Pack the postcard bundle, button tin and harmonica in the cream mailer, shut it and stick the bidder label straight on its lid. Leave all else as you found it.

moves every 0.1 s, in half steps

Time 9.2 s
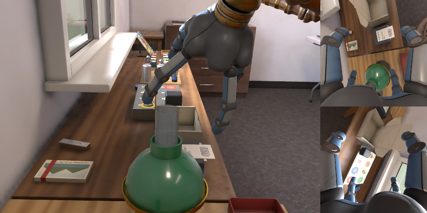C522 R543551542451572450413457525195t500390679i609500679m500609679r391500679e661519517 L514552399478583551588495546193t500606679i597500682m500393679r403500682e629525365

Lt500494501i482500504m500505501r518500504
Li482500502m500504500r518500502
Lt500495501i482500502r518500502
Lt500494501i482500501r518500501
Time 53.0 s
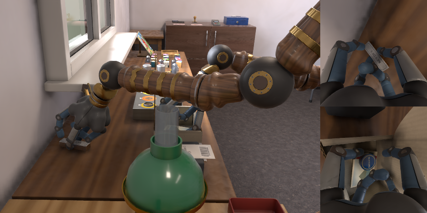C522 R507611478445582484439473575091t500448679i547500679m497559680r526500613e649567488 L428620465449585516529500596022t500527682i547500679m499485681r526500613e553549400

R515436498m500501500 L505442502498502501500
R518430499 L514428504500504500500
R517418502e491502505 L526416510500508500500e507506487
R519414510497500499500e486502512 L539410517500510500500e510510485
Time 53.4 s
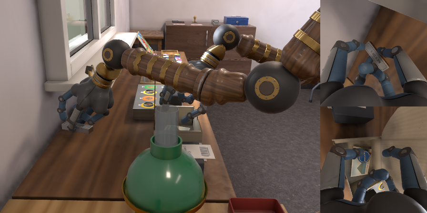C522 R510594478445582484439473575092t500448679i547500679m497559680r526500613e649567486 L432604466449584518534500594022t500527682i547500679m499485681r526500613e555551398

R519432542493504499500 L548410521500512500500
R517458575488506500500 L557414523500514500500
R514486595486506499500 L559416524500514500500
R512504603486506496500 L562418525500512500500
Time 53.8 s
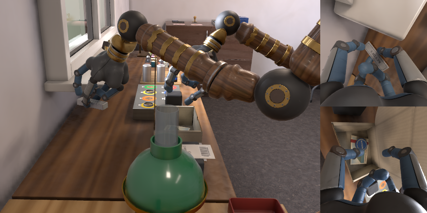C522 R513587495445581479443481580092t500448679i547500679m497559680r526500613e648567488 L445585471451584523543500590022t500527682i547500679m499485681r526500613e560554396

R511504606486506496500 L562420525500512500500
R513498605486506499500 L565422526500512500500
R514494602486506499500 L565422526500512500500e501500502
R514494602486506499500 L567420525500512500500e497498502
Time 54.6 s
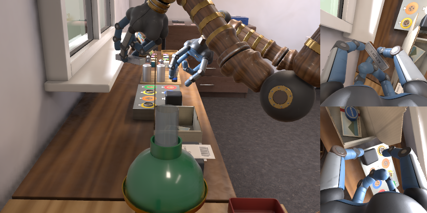C522 R518587538444577468450499586092t500448679i547500679m497559680r526500613e642567507 L475552483454582532558501582022t500527682i547500679m499485681r526500613e564555397

R505498529 L581436526500512500500
L585446526500512500500
L592468524500512500500
L595490522500512500500
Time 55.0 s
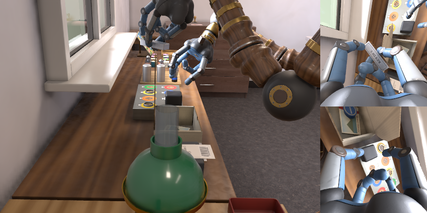C522 R518587540444576468450500587092t500448679i547500679m497559680r526500613e641567510 L494543488456582536565501576022t500527682i547500679m499485681r526500613e566556400

R503498496500500500500 L592522522500512500500
L581550519499510498500
L564574512499508498500
L551588508499508498500
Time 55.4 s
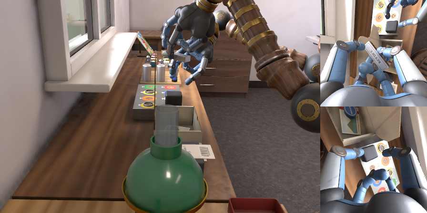C522 R518587540444576468450500587092t500448679i547500679m497559680r526500613e641567510 L509553492459582539570501572022t500527682i547500679m499485681r526500613e582563399

L535594505
L523596503499502498500
L511600503499502498500
L502600503499500498500
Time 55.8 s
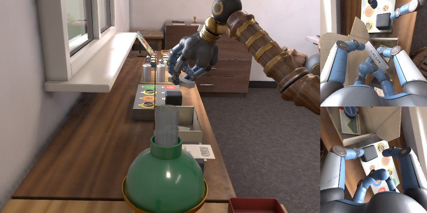C522 R518587540444576468450500587092t500448679i547500679m497559680r526500613e641567510 L514578494462584539572501570022t500527682i547500679m499485681r526500613e600567396

L494598501
L487592501499498498500
L487574501
L487550498
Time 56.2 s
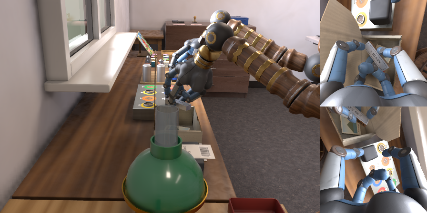C522 R518587540444576468450500587092t500448679i547500679m497559680r526500613e641567510 L512596495462585538571500570022t500527682i547500679m499485681r526500613e606567395

L494524497
hold
hold
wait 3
R501498497 L501498497
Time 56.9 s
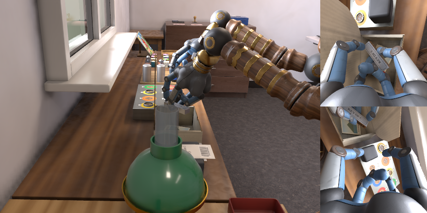C522 R518587540444576468450500587092t500448679i547500679m497559680r526500613e641567510 L511599495462585538571500570022t500527682i547500679m499485681r526500613e607567395

R500498496 L500498496
hold
hold
hold
L495522498500498500500
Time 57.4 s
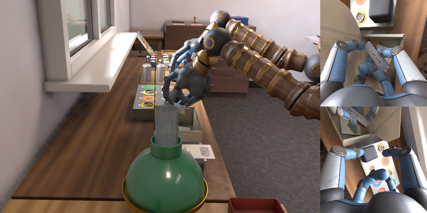C522 R518587540444576468450500587092t500448679i547500679m497559680r526500613e641567510 L511599494462584538571500570022t500527682i547500679m499485681r526500613e607567394

L488548500
L487556498500498500500
L487554498
L490546499500498500500
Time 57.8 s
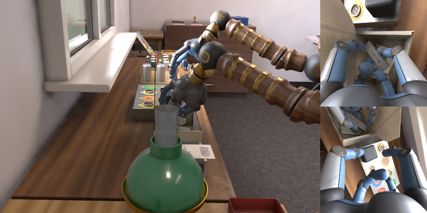C522 R518587540444576468450500587092t500448679i547500679m497559680r526500613e641567510 L508611495462585537570500571022t500527682i547500679m499485681r526500613e607567394

L494536497
L495528496
L496524497
L499514498
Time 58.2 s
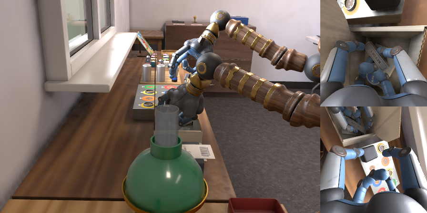C522 R518587540444576468450500587092t500448679i547500679m497559680r526500613e641567510 L506618494462585537570500572022t500527682i547500679m499485681r526500613e606567394

hold
hold
Lt500510498m500493501
hold
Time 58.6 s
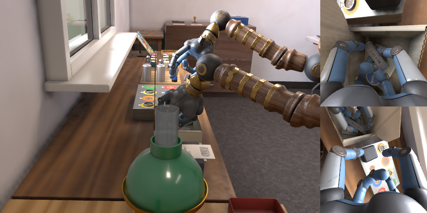C522 R518587540444576468450500587092t500448679i547500679m497559680r526500613e641567510 L506618494462585537569500572024t500529681i547500679m499485680r526500613e606567394

Lt500510498m500493501
Lt500512498m498492501
Lt500509500m497490502
Lt500502502m496490503
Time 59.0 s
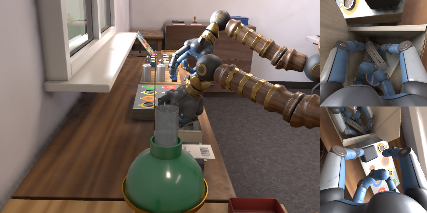C522 R518587540444576468450500587092t500448679i547500679m497559680r526500613e641567510 L506619494462585537570500572044t500544678i547500679m500480680r526500613e606567394

Lt500497503m496492504
Lt500496502m495499502
Lm495505500
Lt500499500m495507499
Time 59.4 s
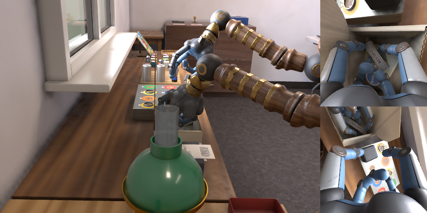C522 R518587540444576468450500587092t500448679i547500679m497559680r526500613e641567510 L506618494461585537570501572042t500541681i547500679m499479681r526500613e606567394

Lt500498499m495507499
Lt500495498m496506499
R500494496 L503500498t500493498m497502500
R489474488498500497500 L506480499t500491497m497497501
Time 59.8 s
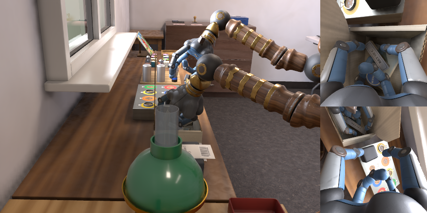C522 R518587540444576468450500587092t500448679i547500679m497559680r526500613e641567510 L506618494461585537569501572036t500541681i547500679m498485680r526500613e606567394

R476454477496498493500 L511456499t500495498m498492502
R465438469496498489500 L513436499t500502501m502493501
R458428466494498490500e453476595 L515426498t500503501m503495500
R458424466494496490500 L517416497t500502500m503497499
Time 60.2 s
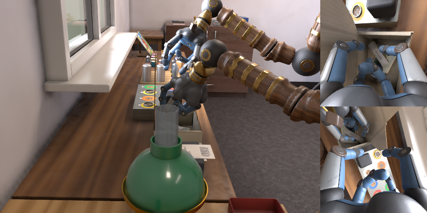C522 R510574533450579465450507586092t500448679i547500679m497559680r526500613e633564526 L509606494461585537569500572038t500536680i547500679m498479681r526500613e607567394

R462430469494498490500 L519410489502498499500t500499499m502499498
R467440470493498492500 L518416462504496500500
R478456478495498496500 L516428434506492499500
R490474487 L512442415506490499500
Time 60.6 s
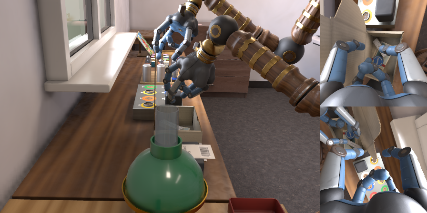C522 R503561527457581461449514585092t500448679i547500679m497559680r526500613e622557540 L512588487460584538567498574038t500535679i547500679m500478679r526500613e611568393

L509454406506490499500e562500495
R501498497500500500500 L507454407506488499500
L503446411506488499500
L498442414505488497500
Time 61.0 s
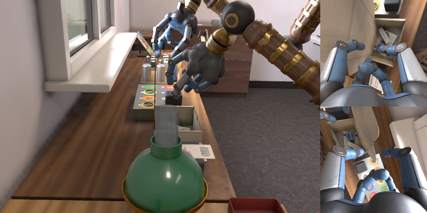C522 R503560527457581461449514585092t500448679i547500679m497559680r526500613e621557540 L514576467458582539561493579038t500535679i547500679m500478679r526500613e624567393

L486442414505488497500
L471444420505488497500
L459448427504488495500
R502500499 L459460443504490495500
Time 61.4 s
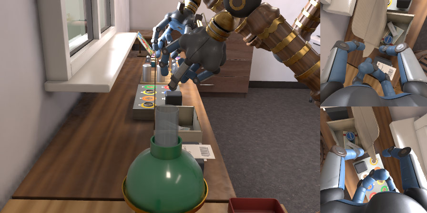C522 R503560527457581461449514585092t500448679i547500679m497559680r526500613e621557540 L509565451456581539554489583038t500535679i547500679m500478679r526500613e618568392

L465472462503494496500
L480484481
L497494495500498500500
hold
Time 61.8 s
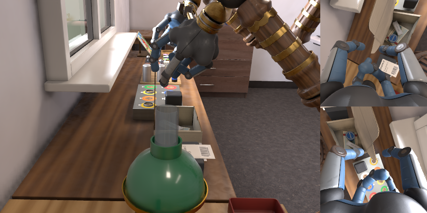C522 R503561527457581461449514585092t500448679i547500679m497559680r526500613e622557540 L503560445457581539550486585038t500535679i547500679m500478679r526500613e611568391

L502498499
Rt500513500i512500500m501494497
Rt500512503m502492498
Rt500512502i510500500m502492499
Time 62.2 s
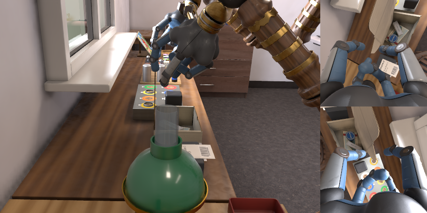C522 R503560527457581461449514585082t500455679i553500679m498556679r526500613e622557540 L503560445456581539550486585038t500535679i547500679m500478679r526500613e611568391

Rt500515499
hold
Rm501499500
hold
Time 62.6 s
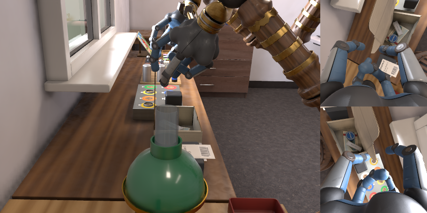C522 R503560527457581461449514585059t500472679i559500679m500550679r526500613e622557540 L503560445456581539550486585038t500535679i547500679m500478679r526500613e611568391

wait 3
Lt500492500i511500500m500493500
hold
Li510500500m500493500
Li505500500m500493500
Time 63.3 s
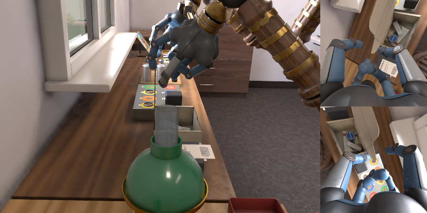C522 R503560527457581461449514585058t500472679i559500679m500550679r526500613e622557540 L503560445456581539550486585036t500528679i557500679m500472679r526500613e611568391

Lm500493499
Lm500493499
Lm500492499
Lm500491500
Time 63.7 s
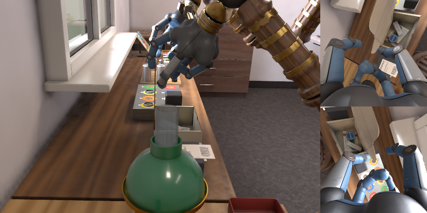C522 R503560527457581461449514585058t500472679i559500679m500550679r526500613e622557540 L503560445456581539550486585044t500527679i559500679m500464678r526500613e611568391

Lm500489501
Lm500489501
hold
hold
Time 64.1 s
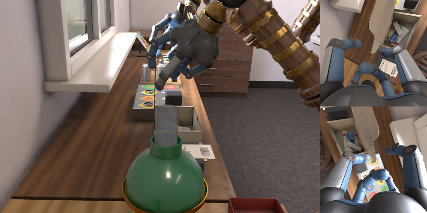C522 R503560527457581461449514585058t500472679i559500679m500550679r526500613e622557540 L503560445456581539550486585056t500527679i559500679m500451679r526500613e611568391

R488518486 L488518511
R474538473 L473538525
R469544465 L469546531
R472542467 L474544531
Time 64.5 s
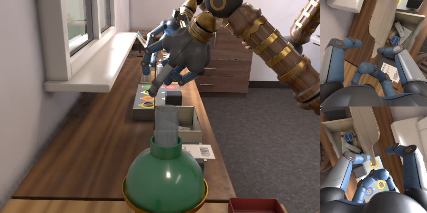C522 R498567522457581461449514585058t500472679i559500679m500550679r526500613e620557538 L498567449457581539550486585058t500527679i559500679m500450679r526500613e610568391

R486538467 L484538532
R497532465 L495532532
R499528466 L499528531
R500524468500502500500 L500524528500498500500
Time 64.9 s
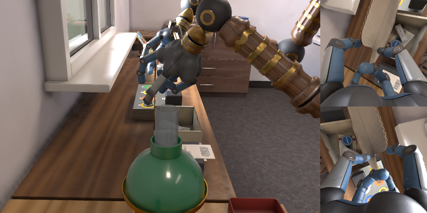C522 R495576515457581461449514585058t500472679i559500679m500550679r526500613e621559533 L496575457457581539550486585058t500527679i559500679m500450679r526500613e610568392

R497510479500514496500 L499510519502486495500
R498494488499526489500 L499496510501474490500
R501490493498530488500e493498499 L498492505503470489500
R502494492497532490500e498500497 L501494506504470491500
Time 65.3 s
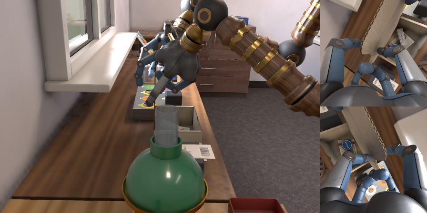C522 R495576512457584467465518592058t500472679i559500679m500550679r526500613e621560531 L495576460456584532534482592058t500527679i559500679m500450679r526500613e606567392

R507496492496532493500 L507496508505468493500
R510498490494532494500 L511498508506468494500
R510498490493532495500m499499501 L511498508509468495500m500502500
R510498490493532495500m498498501 L511498508509468495500
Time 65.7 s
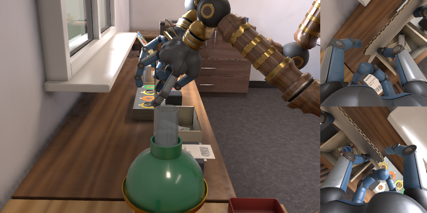C522 R496576511454585474490524597059t500473679i559500679m502551679r526500613e623561526 L496576461453585525509476597058t500527679i559500679m502449679r526500613e605567393

R509496488491532496500m496496500 L510498510509468495500m497505499
R508496486489532497500m494494499 L510496510510468497500t500501500m494506499
R508496486486532496500m492493498 L510496510514470497500m492507498
R508494486482528496500t500498501m492492497 L509494511519472496500t500502500m492507498
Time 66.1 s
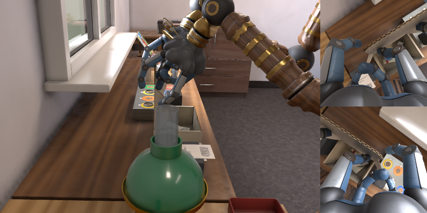C522 R498575509451584479514532594057t500474678i559500679m499550679r526500613e625563521 L498575463450584520485469594057t500527679i559500679m500450679r526500613e605567393

R510494485479522500500t500497502 L511494512521478500500m493507498
R514494483477516504500 L514494513523486503500m496505499
R524496482479498507500 L525496516521502509500t500500501m501502500
R532498480484482512500 L532498516517518514500m505499501
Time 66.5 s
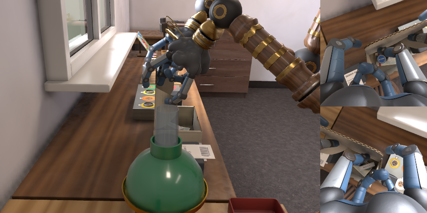C522 R501574506447580471522546586056t500471680i559500679m495547678r526500613e631565516 L501574466447580528477454586056t500529679i559500679m496453678r526500613e613568393

R529500482487474514500t500501499m509505502 L529502516512526514500t500499500m509497501
R524504486490470515500m512507502 L525506511511530515500m509496500
R526508493492470514500m512508502 L525510507508532514500m505498500
R529512498493470513500m507504500 L528512500505530513500m496500499
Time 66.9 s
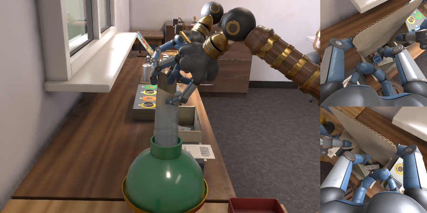C522 R507575502447571453498554584063t500472679i559500679m507555680r526500613e637567511 L507575469447571546502447585061t500528679i560500679m508447679r526500613e628567391

R532516500496470514500m499498500 L534516499505530513500m488504499e562492500
R537518500498470513500m490491498 L540520498505530513500i498501499m488507498e558490497
R538522502498468513500m488485497 L541524495502530512500m488509498e548490483
R536528503498468513500m488483496 L538526495501530513500i499500500m490511498e534492472
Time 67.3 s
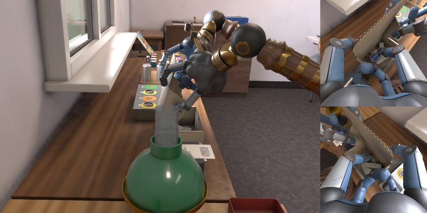C522 R515579503452564441473553580060t500472679i559500679m502552679r526500613e640567508 L515579469452565559526447580057t500527679i559500678m497450678r526500613e640565389

R532530505500470512500m488484496 L532530491501530513500i501500501m494509500e528492473
R531532506501470513500m491489497 L529532491501530513500i501499501m502506502e523494480
R525532507503470514500m497497500 L525532491499528514500i499499500m511499503
R521530509505470513500m506508503 L519530489494528515500i497499500m512492503
